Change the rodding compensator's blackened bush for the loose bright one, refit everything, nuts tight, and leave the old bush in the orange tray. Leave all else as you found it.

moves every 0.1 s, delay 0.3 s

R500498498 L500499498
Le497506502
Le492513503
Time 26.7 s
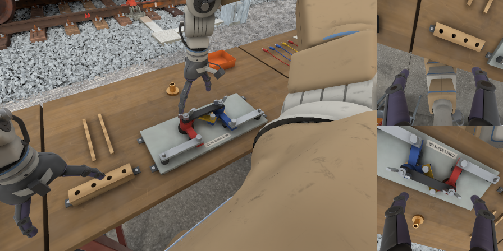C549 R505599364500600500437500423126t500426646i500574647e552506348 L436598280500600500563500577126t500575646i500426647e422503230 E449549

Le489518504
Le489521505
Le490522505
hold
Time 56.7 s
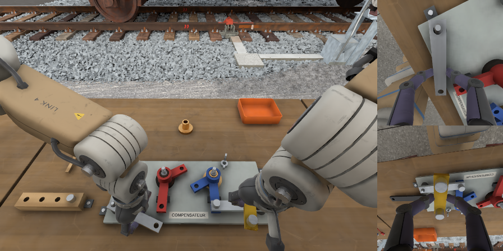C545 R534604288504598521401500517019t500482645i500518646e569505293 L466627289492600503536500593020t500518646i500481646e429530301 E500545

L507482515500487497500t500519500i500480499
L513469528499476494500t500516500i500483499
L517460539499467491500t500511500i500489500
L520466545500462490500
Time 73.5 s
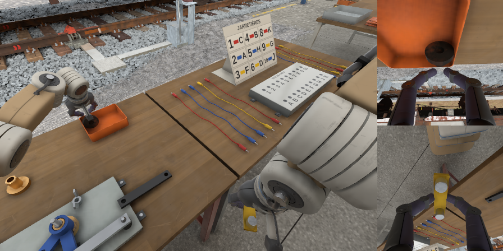C545 R534605288504598521401500517019t500482645i500518646e569506294 L393622387465584541424500435013t500515646i500486646e412563296 E500545

L507499491
L508497489
L509497487
L511497486
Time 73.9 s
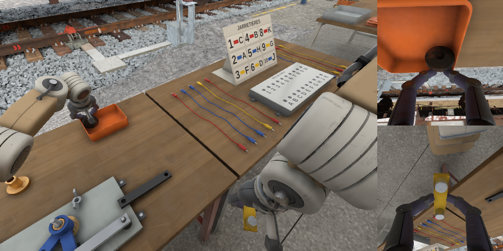C545 R534605288504598521401500517019t500482645i500518646e569506294 L395624386465584541424500435013t500515646i500486646e411566295 E500545

L512497486
L512497486
L512498487
L512501487
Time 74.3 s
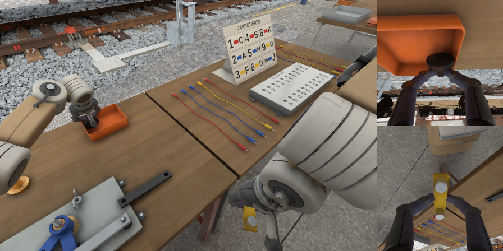C545 R534605288504598521401500517019t500482645i500518646e569506294 L399623381465584542424500435013t500515646i500486647e408572291 E500545

L511503488
L510504488
L509503489
L508502490
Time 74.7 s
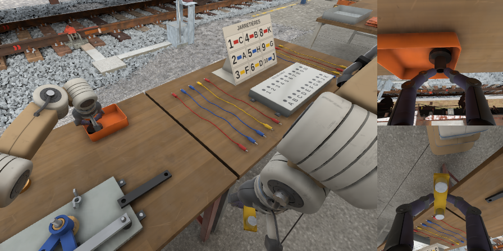C545 R534605288504598521401500517019t500482645i500518646e569506294 L403624376465584541424500435014t500515646i500485647e408578288 E500545

L507499492
L506495493
L506488493
L506481491
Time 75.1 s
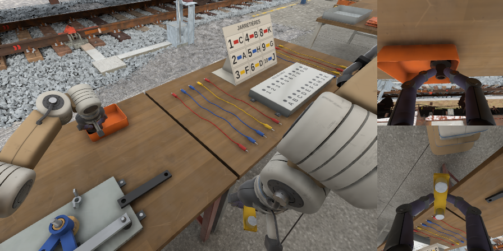C545 R534605288504598521401500517019t500482645i500518646e569506294 L407625373465584541424500435014t500515646i500485647e409581286 E500545

L504481492
L502488495
L501495498
hold
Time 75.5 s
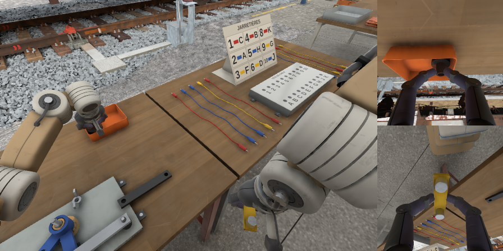C545 R534605288504598521401500517019t500482645i500518646e569506294 L408620370465584542424500435014t500515646i500485647e410583285 E500545

hold
hold
hold
L500497498
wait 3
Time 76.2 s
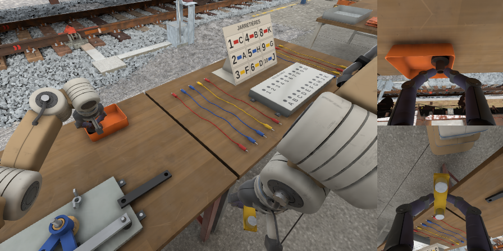C545 R534605288504598521401500517019t500482645i500518646e569506294 L409619370465584541424500435014t500515646i500485647e411583285 E500545

Le499494504
Le497488508
Le496482511
L501498499e495479512
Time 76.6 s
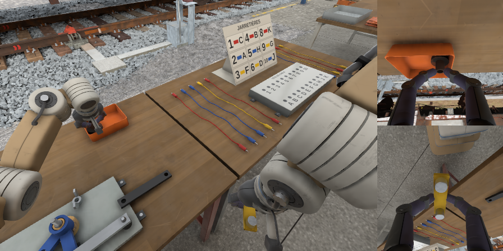C545 R534605288504598521401500517019t500482645i500518646e569506294 L408619370465584541424500435014t500515646i500485647e411583285 E500545

Le494476513
Le494475513
Le494474512
Le494474510
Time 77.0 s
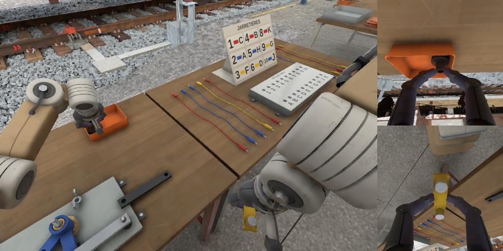C545 R534606288504598521401500517019t500482645i500518646e569507294 L409619370465584542424500435014t500515646i500485647e409576290 E500545

Le494474509
Le496475508
Le497475508
Le498475507
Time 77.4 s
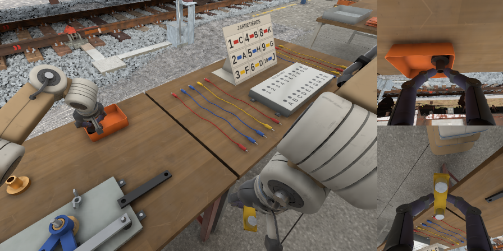C545 R534606288504598521401500517019t500482645i500518646e569507294 L408619370464584542424500435014t500515646i500485647e407568293 E500545

L501498498500500500500e499476506
Le502476506
Le504476506
Le504477505
